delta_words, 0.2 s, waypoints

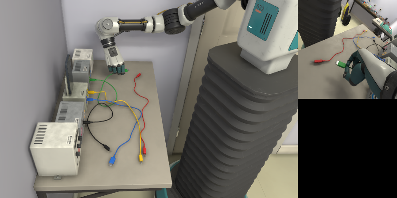R -72 737 1034, 14 98 11, 41 5 -91, 0, tips 18 37 106, 19 52 108, 6 44 65, -10 42 57, -22 42 52. Base. Camera 786, 6 65 76, 100 -9 0

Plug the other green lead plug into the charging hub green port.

R left 5 up 25 near 15 tipaway 7 cw 16 tipleft 2t501503499i501496498m500500500r500501500l501499500 B500500500
